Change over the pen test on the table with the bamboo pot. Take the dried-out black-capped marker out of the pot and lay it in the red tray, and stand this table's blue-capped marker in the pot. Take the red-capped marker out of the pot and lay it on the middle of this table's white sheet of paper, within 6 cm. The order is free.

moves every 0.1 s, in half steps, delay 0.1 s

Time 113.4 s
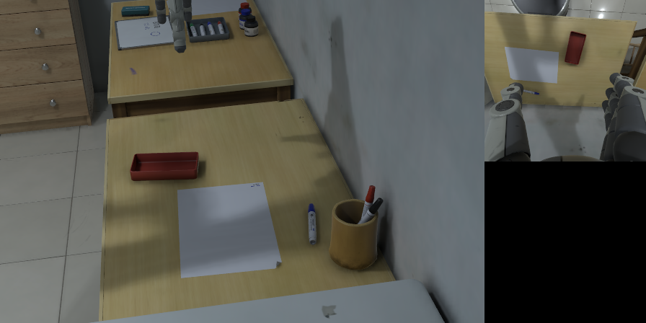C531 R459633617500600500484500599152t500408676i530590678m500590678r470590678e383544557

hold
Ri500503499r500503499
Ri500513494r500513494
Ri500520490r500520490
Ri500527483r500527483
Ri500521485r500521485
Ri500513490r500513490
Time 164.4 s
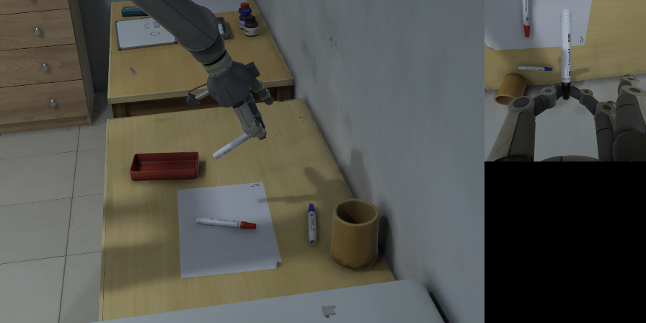C531 R501683590541590513496488599008t500484675i530606672m500515677r470595676e403556554

R429552560502508520500
R429552560502508520500
R430550557501510519500
R430550557501510519500
R429552560501508519500
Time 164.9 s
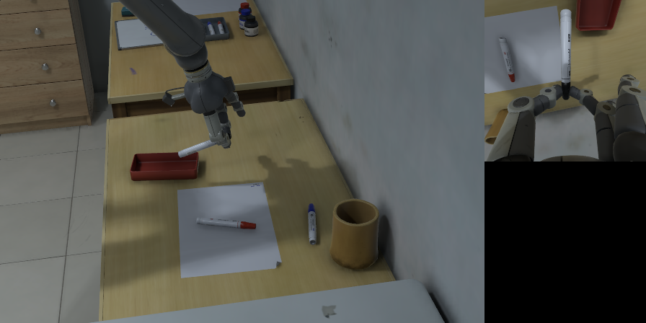C531 R481698607525596511508487599008t500484675i530606672m500515677r470595676e403560565

R431552558501510519500
R430550557501510519500
R432550556502508516500
R436546552502508516500
R452534539499508513500
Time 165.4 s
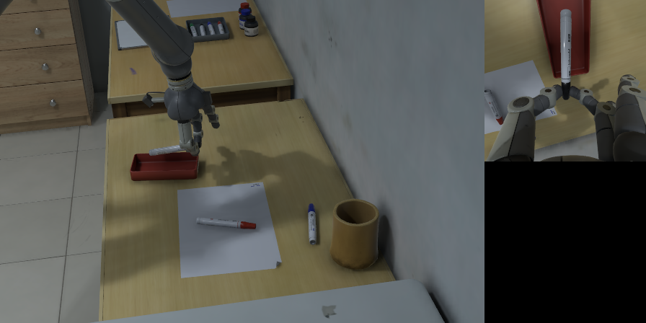C531 R461713623509599510519488598008t500484675i530606672m500515677r470595676e404568576

R471522525500504507500
R485510510
R497502502501500502500
hold
hold
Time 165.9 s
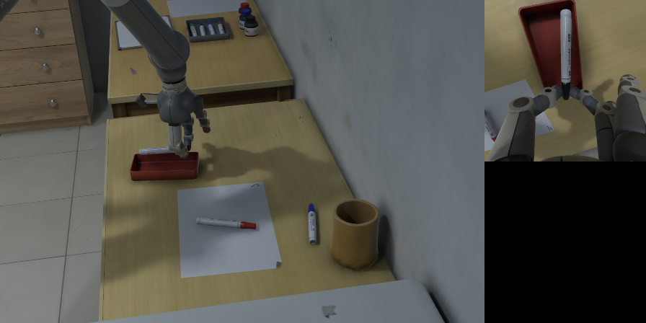C531 R455717628504599510522489597008t500484675i530606672m500515677r470595676e404571581

R499506498501500502500t500517492m500471485r500499500
R498516497501498502500t500520491m500467483e507508503
R498526497501498502500m500466482e511516505
R499532498t500519491m500472485e515520504
R499530498501500502500t500518492e515520504
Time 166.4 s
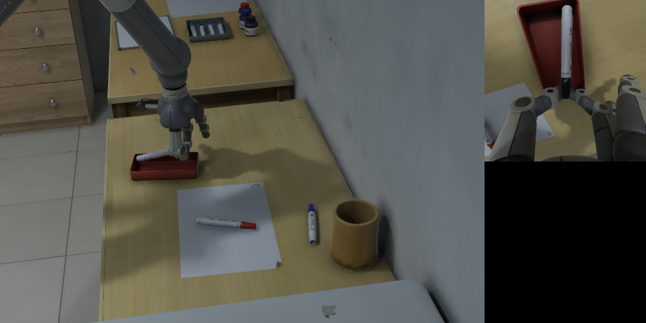C531 R455721627503599511522489597000t500490673i530606672m500504673r470594676e406574581

R499524498t500517492m500478488
R500516500t500510495i500505496m500486493r500508496
R500508500t500496500i500514490m500503501r500517491
Rt500487502i500513490m500515504r500527483
Rt500486502m500517504r500522484
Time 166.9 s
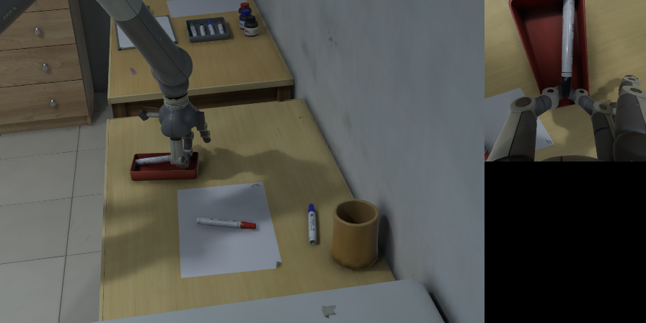C531 R455726627502599511522489597000t500488673i530611668m500507674r470607670e409578582

R499500498t500490502
Ri500506495m500505501
Rr500503497
Rr500503497
Ri500505496r500503497
R500492500t500498501i500505496r500506495
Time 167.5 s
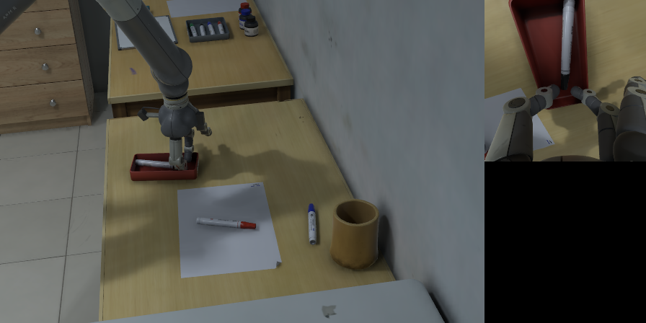C531 R455726627502599511522489597020t500477675i530616664m500521678r470619662e409577582

R502482499i500505496
R503466498t500499500i500505495r500505496
R507456495i500504496r500503497
R517454490t500501500i500504496
R525460483i500503497
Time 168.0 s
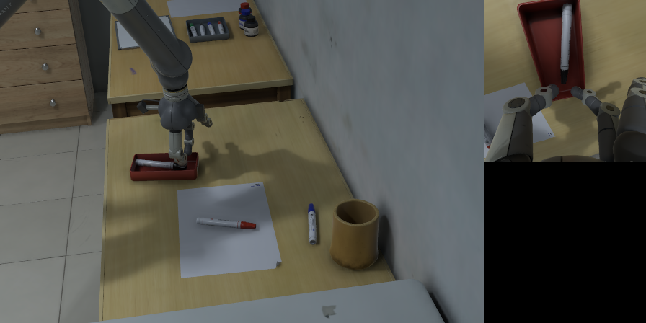C531 R455719627502599511522488597022t500476676i530620661m500521678r470623658e407573580

R527470483
R522484487
R511492495i500503497
Ri500503497
R500500500i500503497
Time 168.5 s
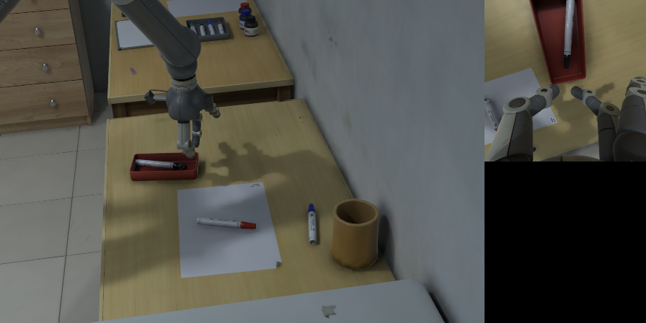C531 R461712623502599511522489597021t500477676i530618662m500521678r470625657e407570575

Ri500503497
hold
Ri500505496
Rt500496502i500504497m500504502
Rt500482506i500505496m500520506
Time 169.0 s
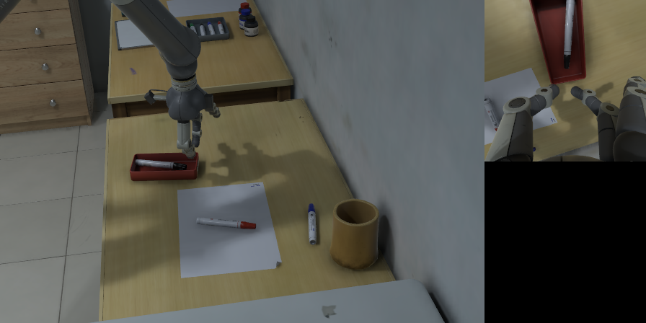C531 R461712623502599511522489597021t500477676i530616664m500521678r470625657e407570576

Rt500460507i500505495m500544506
Rt500443500i500505495m500553500
Rt500450495i500505496m500548494
Rt500469494
Rt500483495
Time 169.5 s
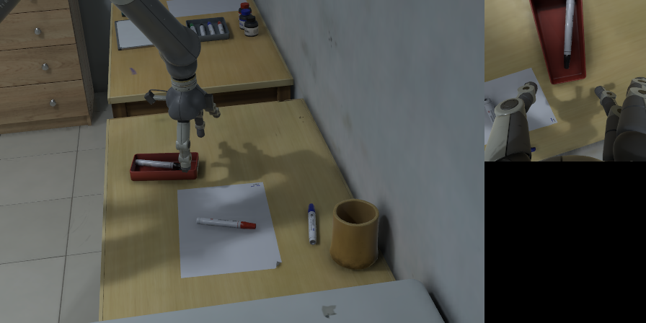C531 R461712623502599511522489597129t500425681i530621661m500577682r470625657e407570576

Rt500490496
hold
R507500495500496500500t500506499m500492500
R516500488499490498500t500511500m500488500
R531500478500482497500t500511500m500489500
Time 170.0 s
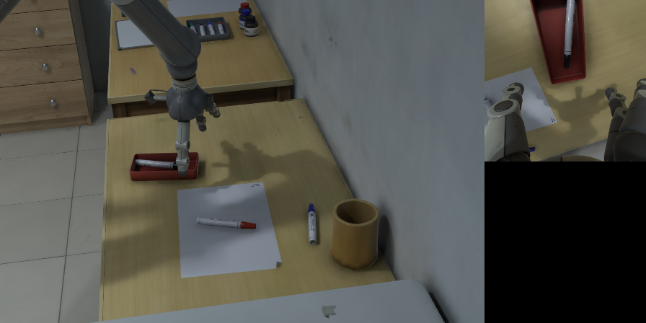C531 R461712623502599511521489597152t500410676i530625657m500587679r470625657e407570575

R549500468500474497500t500509499m500490499
R561502462499468496500t500507499m500490499
R566502458499464496500t500506499m500489499
R566500458499464496500t500506500m500488500
R567502456499464496500t500507500m500487500
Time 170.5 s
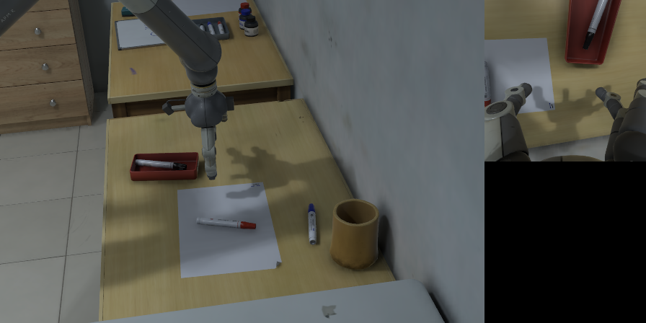C531 R475713614503599511494489599120t500425676i530625657m500568678r470625657e416574567

R565502457499464496500t500508500m500487500
R565502457499464496500t500509500m500488500
R568500457498464494500t500509500m500488496
R568502457498464494500t500509500m500488491
R566502458498464494500t500510500m500487484
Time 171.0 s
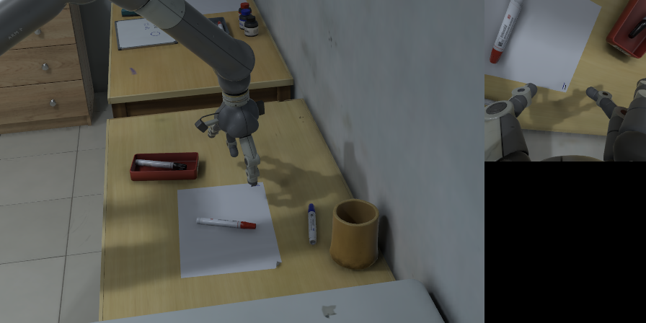C531 R494713602503599511459491591090t500435676i530625657m500548677r470625657e425582556

R566500458499464496500t500510500m500488487
R567502456498466497500t500510500m500489492
R567508456498464494500t500510496m500497497
R566514458498464494500t500512490m500496499
R566520458499464496500t500512486m500497500
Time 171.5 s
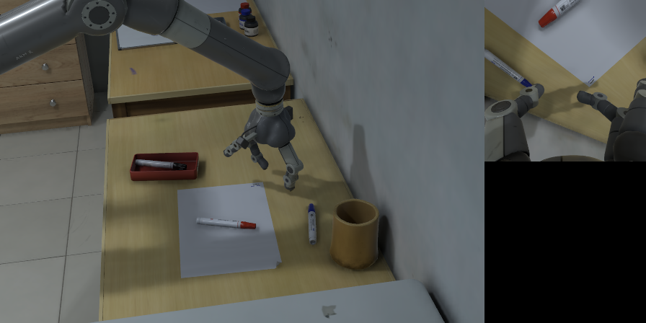C531 R512714589503599510429495570057t500449675i530625657m500530660r470625657e433594548

R564528459499466496500t500513486
R563532461498466494500t500511490
R553526468498470494500t500508495
R537518476499480496500t500498503i500499501m500497499r500499501
R521510485499490498500t500499504i500495504m500489496r500495504
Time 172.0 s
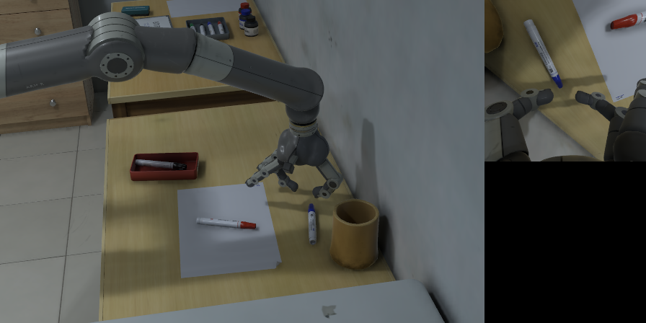C531 R529721579503599510410499544035t500469657i530625657m500527660r470625657e439616544

R508502494499496498500t500501500i500499500m500501500r500500501
Rt500504498i500501499m500503501r500501499
R500498500
Rm500502501
R500504500
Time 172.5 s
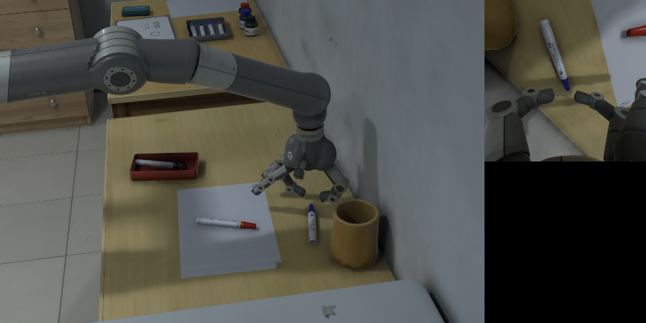C531 R532722577504599510408500539033t500470659i530624657m500526660r470624658e440620544

R500508500
R500518500
R500528500
R500534500
R500532500499500498500
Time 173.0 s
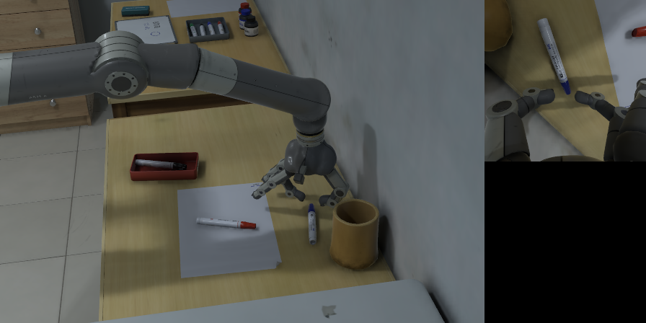C531 R532726577504599510408500539033t500470658i530624657m500527660r470624657e440623544

R500526500
R500520500
R500514500t500505500m500495500
R498510501
Rt500505500m500495500
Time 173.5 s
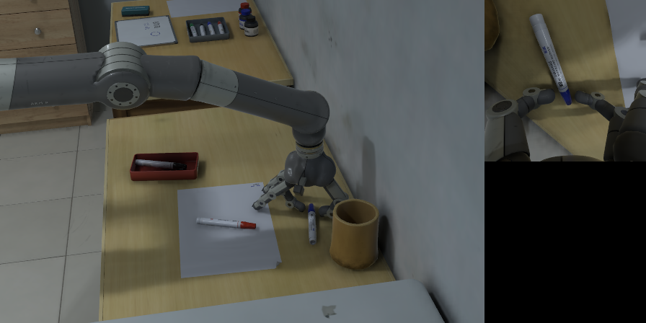C531 R532733576504599509408500539031t500471658i530624657m500526660r470624657e440629545

R500502500t500504500m500495500
Rm500495500
Rt500503500m500495500
Rt500503500m500495500
Rt500504500m500495500
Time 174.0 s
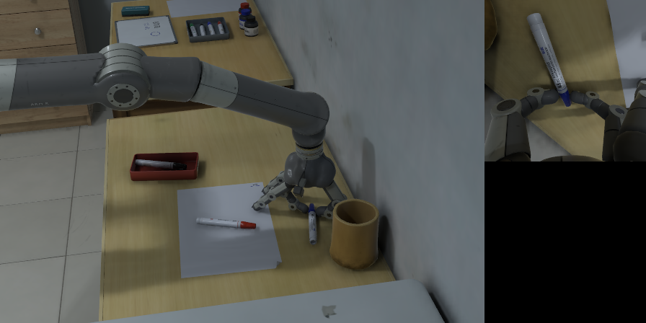C531 R532733577504599509408500539017t500477658i530625657m500518660r470624657e440629545

Rt500501499m500498499
Rt500504497i500495504m500493496r500496504
Rt500507496i500493506m500488494r500493506
Rt500508496m500487493r500493506
Ri500493506m500488494r500492506
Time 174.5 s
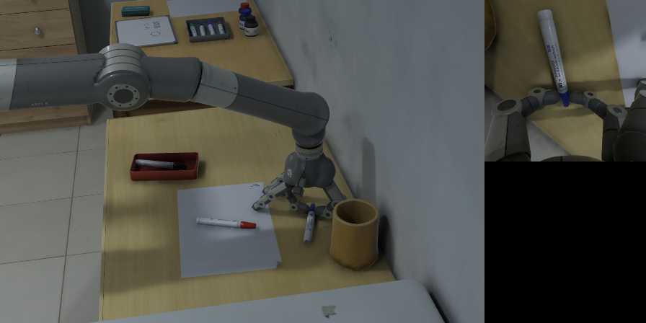C531 R532733577504599509408500539011t500479657i530624658m500514659r470621660e440629545

Ri500492506r500492506
Rr500492506
R503498500t500508497i500492506m500488494r500492505
R504494499i500492506r500492505
R505482497501502494500i500492506r500493505
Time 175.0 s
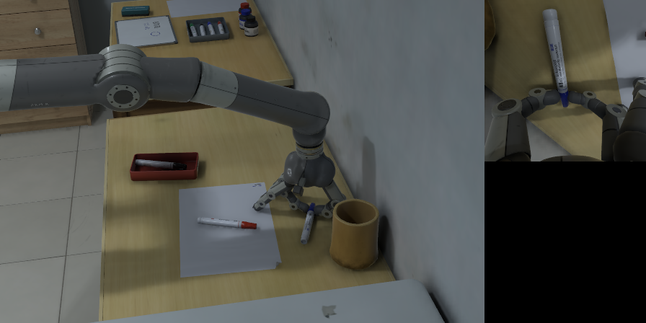C531 R532733577503599510408499539010t500480657i530620661m500513659r470611668e440629545

R505466494503504493500i500492506r500492505
R507448485506508488500i500492505r500496502
R508440477512512482500i500492505r500501499
R509434471515516477500i500492505r500499500
R511434468517518476500i500492505r500497501
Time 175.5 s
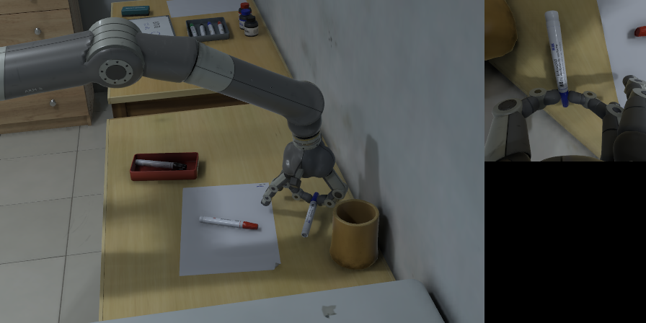C531 R534722574513598514411506545010t500480657i530607669m500514659r470603673e439611538

R510436469520516476500i500491504e474416442
R510440469520516476500i500493503r500496502e471430442
R511442468520516476500i500495502r500496502e472444436
R511442470522514475500e472454432
R511444470524514475500e473466426
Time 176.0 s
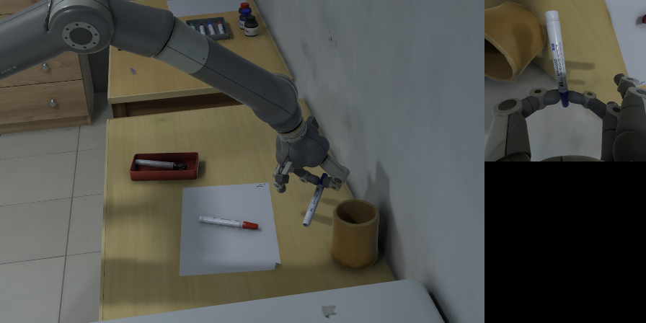C531 R537705565539588526423516561010t500480657i530596675m500514659r470598675e432589521

R511444470524514475500r500498501
R513444469524512475500
R511444470525512477500
R513444469525512477500
R513440469525510477500
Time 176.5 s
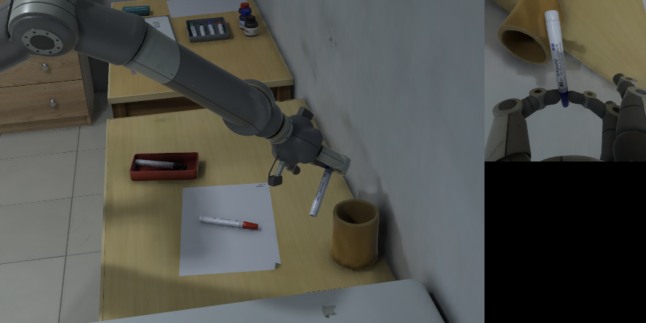C531 R541688557562569537436517575010t500480657i530595676m500514659r470595676e424583500

R517442468527510479500
R521448468528510478500
R530462469529510479500
R540478470529508479500
R545492471529508479500
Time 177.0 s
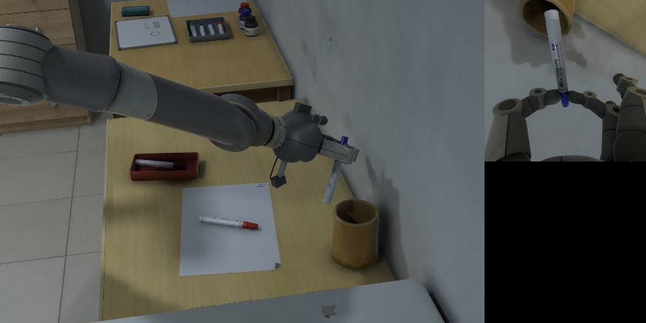C531 R546673549578545544448509585010t500480657i530595676m500514659r470595677e417595476

R546500472528506480500e493646449
R541504478525504483500e495638469
R530506484518504487500e495610482
R519506489511502492500
R508504497
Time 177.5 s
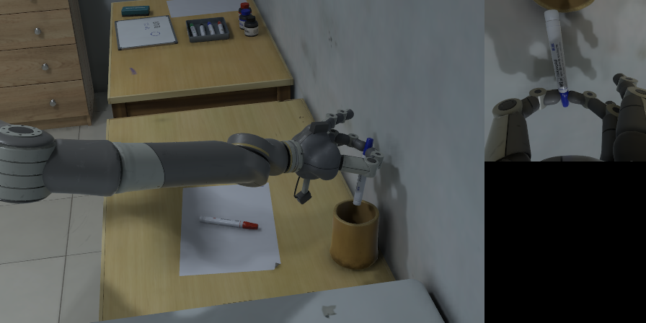C531 R558671542586521546453497588010t500480657i530595676m500514659r470595677e415628464

hold
R498502501
hold
hold
hold
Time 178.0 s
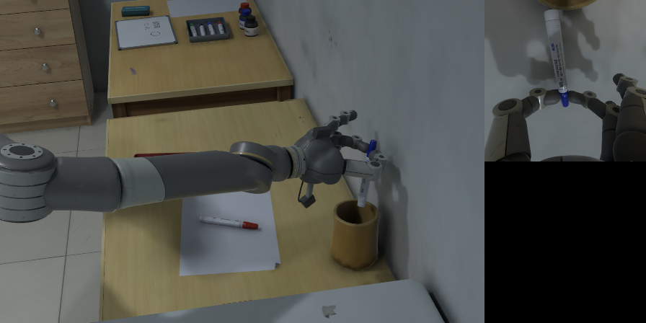C531 R559671541586519547453495588010t500480657i530595676m500514659r470595677e415633464

hold
hold
R501500502504502502500
R501502504509502506500
R501510504511502509500
R502520503513504508500
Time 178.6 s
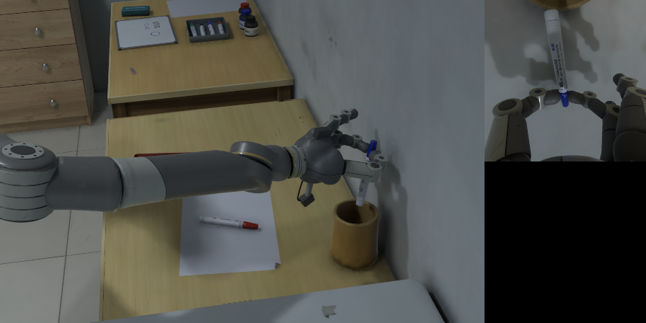C531 R559672542586519547454490588010t500480657i530595676m500514659r470595677e415633464

R502538503509502506500
R501554502504500502500
R500562500
R499566498
R500562500500502500500
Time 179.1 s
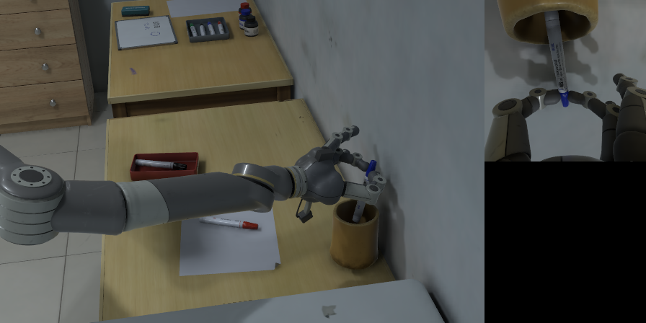C531 R559685542586519547456483588010t500480657i530595676m500514659r470595677e415644466

R500558500
R500542500
R499530498t500506497m500490495
R499518498t500502499m500496499
R500508500t500499500m500501500
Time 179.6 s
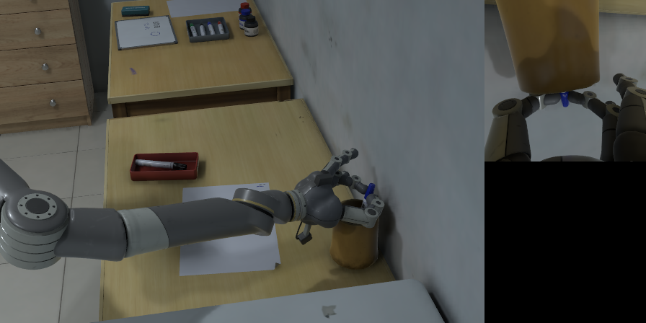C531 R559698542586520546456483588010t500480657i530595676m500514660r470595677e413659469

Rt500498500m500502500
Rt500497500m500503499
Rt500496500m500503499
Rt500493500i500514493m500508500r500514492
Rt500496500i500517491r500517491
